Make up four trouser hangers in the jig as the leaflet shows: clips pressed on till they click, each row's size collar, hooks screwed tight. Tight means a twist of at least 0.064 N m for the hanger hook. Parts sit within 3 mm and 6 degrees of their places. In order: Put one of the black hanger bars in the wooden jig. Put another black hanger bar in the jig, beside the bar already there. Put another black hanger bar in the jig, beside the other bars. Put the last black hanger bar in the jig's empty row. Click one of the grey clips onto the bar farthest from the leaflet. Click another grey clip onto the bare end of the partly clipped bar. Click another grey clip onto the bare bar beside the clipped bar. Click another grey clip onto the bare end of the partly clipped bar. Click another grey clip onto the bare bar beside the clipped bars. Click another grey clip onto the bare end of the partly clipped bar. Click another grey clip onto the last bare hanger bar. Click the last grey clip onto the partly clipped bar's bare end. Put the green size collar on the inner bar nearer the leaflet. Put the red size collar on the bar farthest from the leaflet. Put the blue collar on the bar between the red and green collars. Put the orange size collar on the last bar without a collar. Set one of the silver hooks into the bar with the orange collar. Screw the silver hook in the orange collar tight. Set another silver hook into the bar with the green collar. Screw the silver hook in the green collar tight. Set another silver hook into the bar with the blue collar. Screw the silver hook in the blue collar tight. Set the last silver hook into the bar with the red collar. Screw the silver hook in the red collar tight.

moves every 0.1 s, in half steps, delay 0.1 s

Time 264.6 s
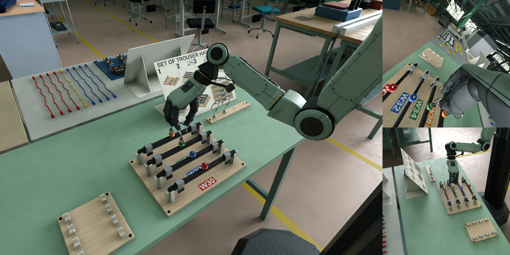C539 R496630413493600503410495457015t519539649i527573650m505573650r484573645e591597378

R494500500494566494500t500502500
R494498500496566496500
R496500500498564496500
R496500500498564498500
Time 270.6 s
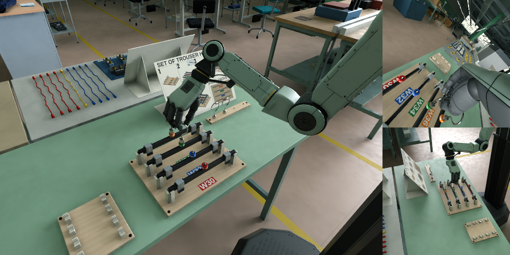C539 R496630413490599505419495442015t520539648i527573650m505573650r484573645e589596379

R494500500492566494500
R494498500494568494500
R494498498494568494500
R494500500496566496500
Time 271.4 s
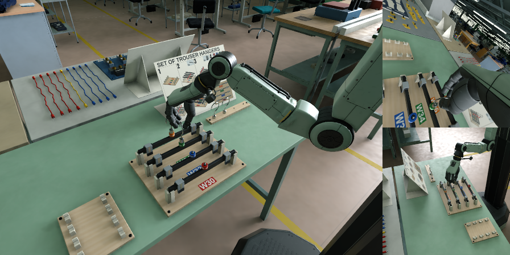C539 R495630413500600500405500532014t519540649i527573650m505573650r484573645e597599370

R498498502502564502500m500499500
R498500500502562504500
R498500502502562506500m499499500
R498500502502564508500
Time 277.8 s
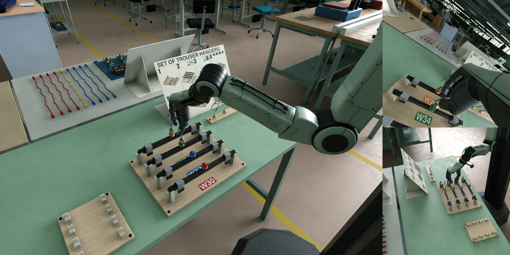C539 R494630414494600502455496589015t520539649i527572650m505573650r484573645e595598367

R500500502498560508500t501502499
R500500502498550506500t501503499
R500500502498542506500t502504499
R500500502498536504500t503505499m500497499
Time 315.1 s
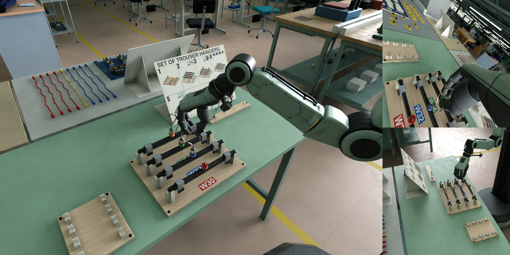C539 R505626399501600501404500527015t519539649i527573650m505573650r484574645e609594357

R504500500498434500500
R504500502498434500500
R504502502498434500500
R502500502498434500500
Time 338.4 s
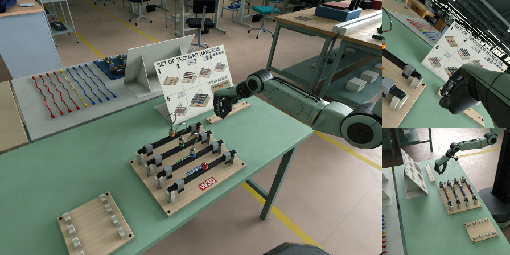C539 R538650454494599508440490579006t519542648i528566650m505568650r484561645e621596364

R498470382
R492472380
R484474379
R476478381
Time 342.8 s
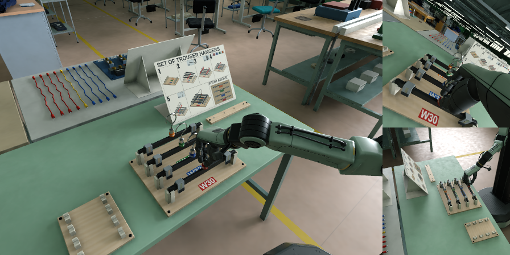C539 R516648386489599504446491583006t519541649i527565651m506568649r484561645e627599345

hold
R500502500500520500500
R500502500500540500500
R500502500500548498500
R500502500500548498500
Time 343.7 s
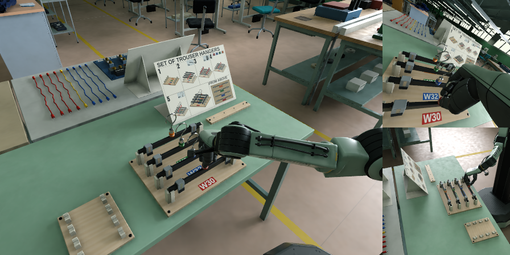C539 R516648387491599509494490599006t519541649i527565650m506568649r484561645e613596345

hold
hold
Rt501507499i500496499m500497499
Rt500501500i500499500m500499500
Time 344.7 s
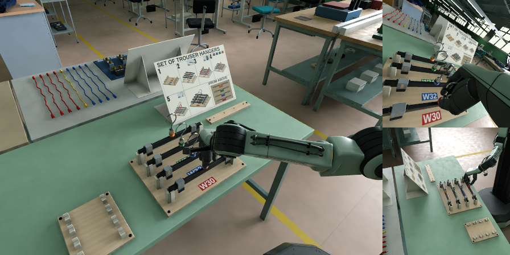C539 R516646386493599508497491600012t518538649i528567651m505571650r484563645e611596345

R500464500t501493499m500507500r500513500
Rt500498499i500506499r500512500
Rt500501500i500501500
hold
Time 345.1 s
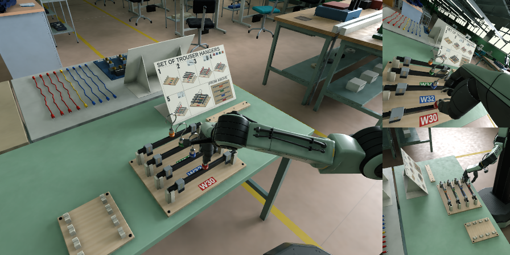C539 R516640386492599508497491600027t519532648i527579650m505578650r484577645e611595345

R500492500500496500500t500502500i500499500m500498500r500498500
R498462500498478500500t500505500i500496500m500495500r500496500
R496432502496462500500i500495500r500496500
R496430502496464500500i500495500r500497500
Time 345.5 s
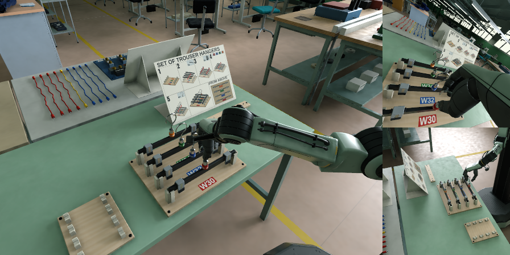C539 R515635386492599507486492599021t519536648i527576650m505575650r484576645e612596345

R498448500498472500500t501500500i500499500
R498476498500460496500t501505499i500497499m500498499
R498494498500444490500t500501500i500499500m500499500
R500500498500436490500t500502500i500498500
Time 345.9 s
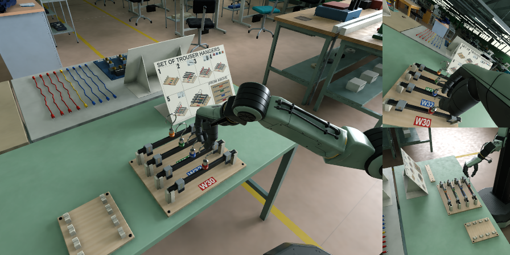C539 R515626386493600503456494590014t520540648i527572650m505573649r484574645e616597346

R502500498498434492500t500506498i500495499m500498499
R502500498498434494500t500498500i500501500m500501500
R502500498498434496500t499499501m500501500
R502502498500434496500
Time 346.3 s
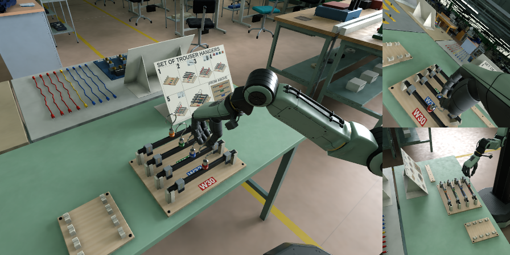C539 R515625385499600501418499557011t520542647i527570649m505572649r484574645e620598348

R504502498500434498500
R504500500500434502500
R506500500500434504500
R506502500502434506500
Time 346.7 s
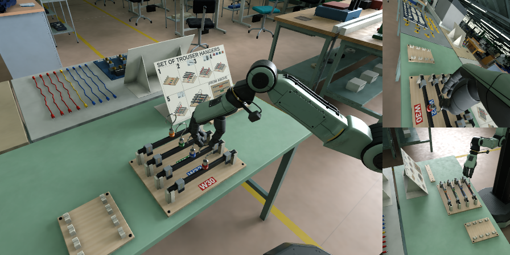C539 R516625385499600501400499509014t519540649i527573650m505573649r484574645e620597351

R506502502504434506500
R506502502504436506500
R504502500506436506500
R506502500508434506500
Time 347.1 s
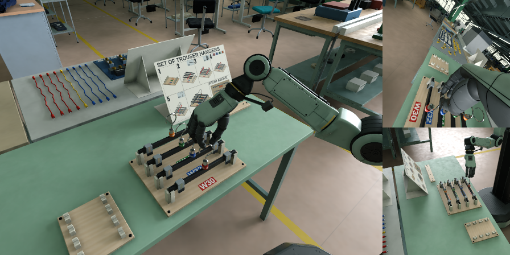C539 R517626385492600503409494460014t519540649i527573650m505573649r484574645e617596356

R506500502508434504500
R504502504508434502500
R504502504510434502500
R502502504510436498500
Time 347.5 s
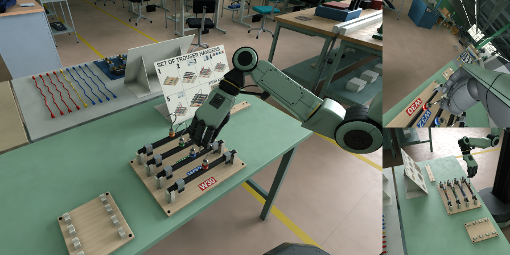C539 R518626386486599505441496420014t519540649i527573650m505573649r484574645e609593363

R502504502508440496500
R502502502506462496500
R500500500502488498500
R500500500
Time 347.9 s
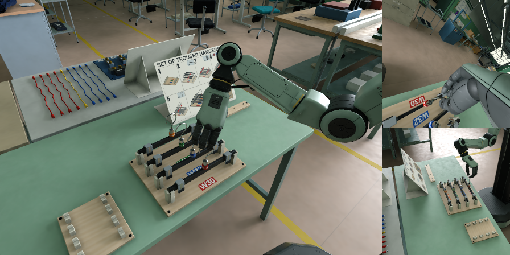C539 R518626386485599505472501404014t519540649i527573650m505573649r484574645e600588368

hold
R500502500
R500510500
R502518498500506498500
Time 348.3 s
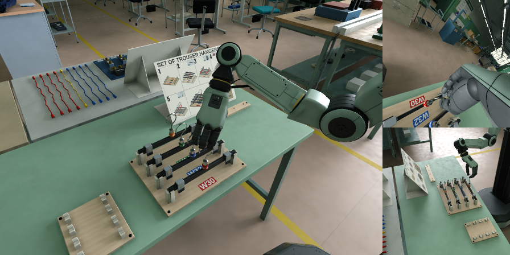C539 R518627386485599505472501404014t519540649i527573650m505573649r484574645e600588368

R502518498496530500500
R500510496492554502500
R498502496490564500500
R498500498490566498500
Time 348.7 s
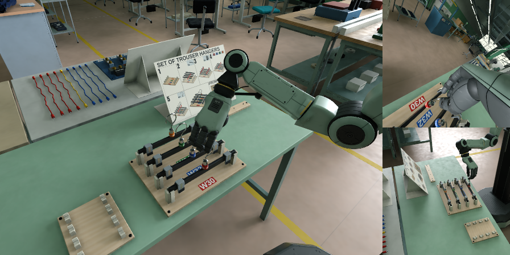C539 R518630386488599505441497419015t519539649i527573650m505573649r484574645e608592364

R496500498490566498500
R494502498490568496500
R494500498492568494500t501500499m500499500
R496498498492566494500
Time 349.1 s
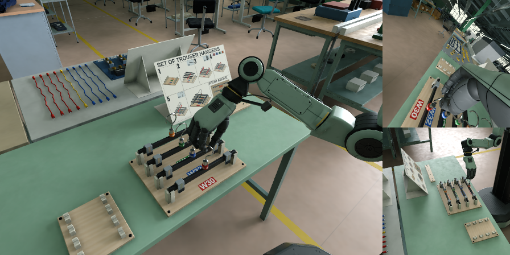C539 R517630385493600502412495453015t519539649i527573650m505573650r484574645e615595359

R496498500494566494500
R494500500496566494500t501501500
R494500500498566496500t501502500i500499500r500498500
R496500500498564496500t501507498i500496499m500498499r500495500
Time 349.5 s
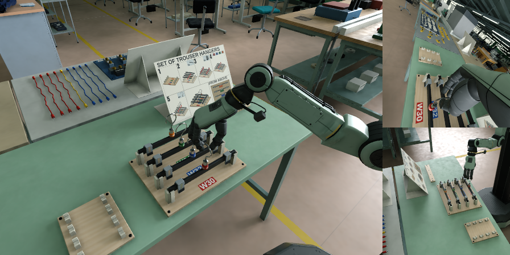C539 R516630385499600500400499502015t519539648i527573650m505573650r484573645e620597353

R496500500500562498500t501512497i500494498m500497499
R496500502502564500500t501509498
R496498502502564502500t500504499m500497499r500498500
R496498500502562504500t499499500i500500501m500497499
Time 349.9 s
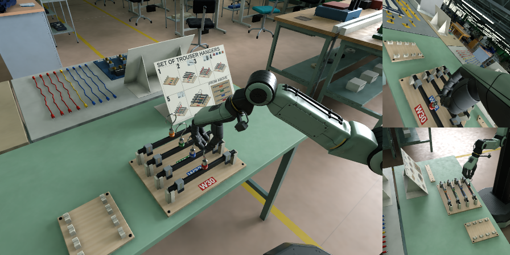C539 R516630385500600499413500549004t520547647i527568648m505571649r484569645e622598349

R498500502502562506500t499497501i500501501m500499500
R500498502502564508500t499497501i500502501r500499500
R500498502502564510500t500497501r500499500
R498500502500566510500r500498500
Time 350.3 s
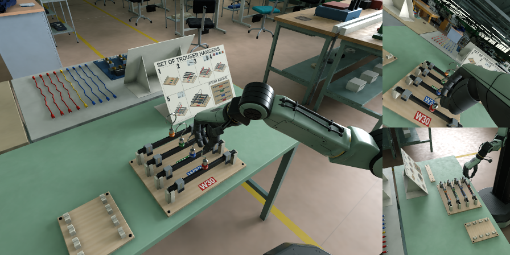C539 R515629386493600502452495588009t519543648i527569649m505571649r484567645e619597346

R498500504498566510500
R500500504496566508500i500501500
R500500502496566508500t500499500
R502500502494566506500
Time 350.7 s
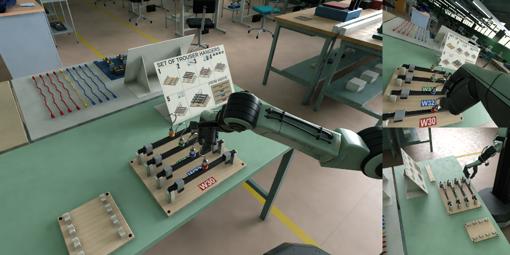C539 R515629387486599504502496600010t519541648i527570649m505571649r484566645e610595346

R502500504492566504500
R500500504490564504500
R500498502494530500500t501501500
R500494500502476496500
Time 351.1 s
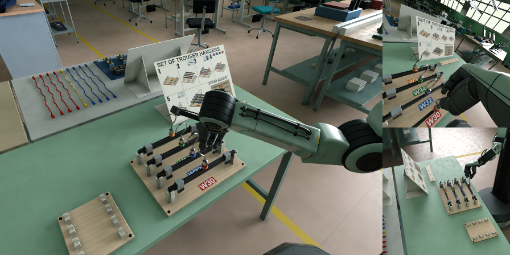C539 R515629387484599505540502591012t519540648i527570649m505571649r484566645e600592346

R500490496508444494500
R502484494508434494500t500499501i500502501m500502501r500508500
R500484496506432492500
R498488498504434490500t500499500
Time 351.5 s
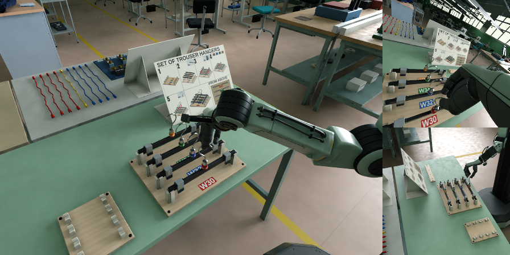C539 R515627386487599504500496600012t519540649i527571650m505572650r484569645e607594346

R498494498504434490500i500501500
R500498498502434490500
R502500496500434490500
R502500496500434492500
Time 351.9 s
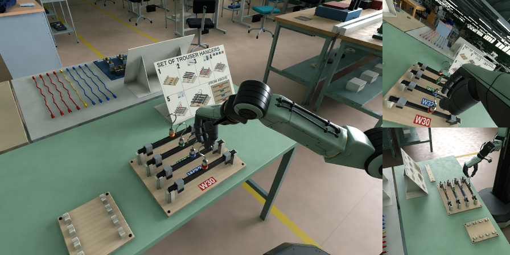C539 R515625386495600501446496584014t519540648i527573650m505573650r484574645e618597347

R502500498500434494500
R500500500498434494500
R502500498498434496500
R504500498498434498500
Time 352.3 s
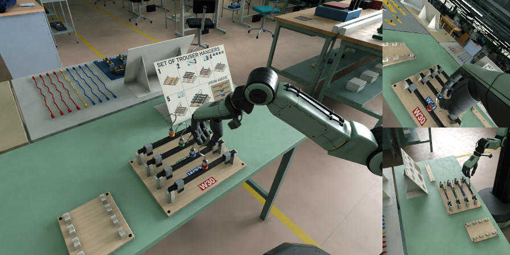C539 R515625385500600500415500552014t519540648i527573650m505573650r484574645e621598348

R506500500498434500500
R504500500500434502500
R504500500502434504500
R506500500502434506500
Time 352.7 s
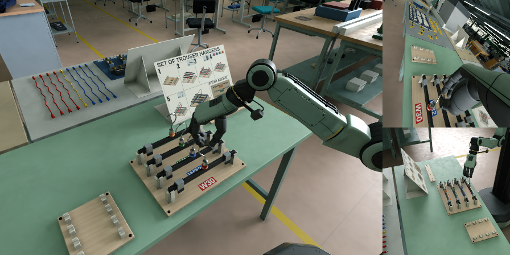C539 R516625385499600501400499503014t519540648i527573650m505573650r484574645e620597352

R506502500504434508500
R506502500506434508500
R506500502506434506500
R504500502508434504500
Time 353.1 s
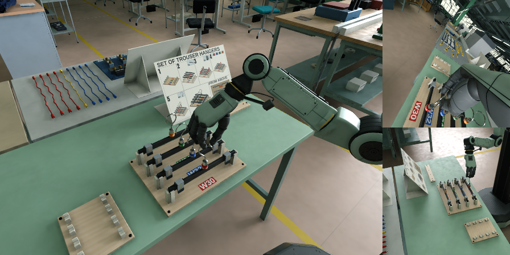C539 R517626385492600504412494454014t519540648i527573650m505573650r484574645e616596357

R504502502508434504500
R504504502508434502500
R504510504510434500500
R502516504510434498500
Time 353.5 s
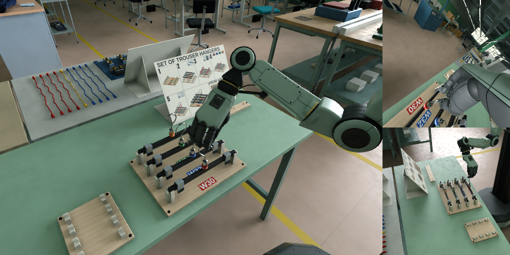C539 R518627386485599505451498413014t519540648i527573650m505573650r484574645e606591365

R502512502506452496500
R500504502502480498500
R500500500
hold
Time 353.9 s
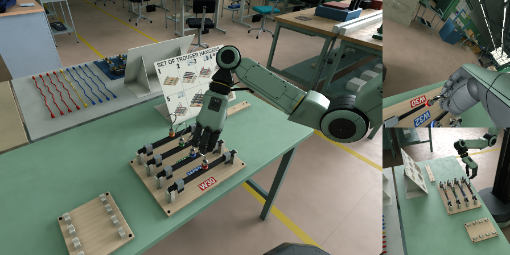C539 R518629386485599505472501404014t519540648i527573650m505573650r484574645e601588368

hold
hold
hold
R498502500
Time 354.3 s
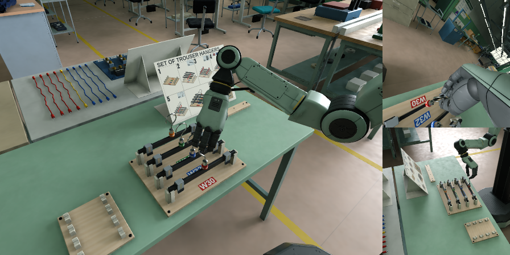C539 R518629386485599505471501404014t519540648i527573650m505573650r484574645e601588368

hold
hold
R500500498500504500500
R500504498496528500500
